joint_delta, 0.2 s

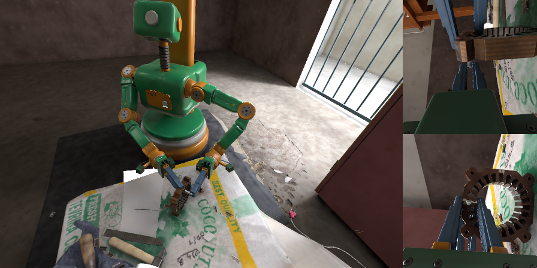R joints 51 -16 -82 48 -105 -13 66, 438 271 101, 49 87 1, 0 1 -100, 23. L joints 5 87 -56 114 -75 -55 58, 433 320 102, 100 -4 2, 2 1 -100, 8. Torso joints 76. Camera 753 448 661, -71 -26 -65, -38 92 5

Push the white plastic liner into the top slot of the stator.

R500500501498501502501477 L500498500501501500497499
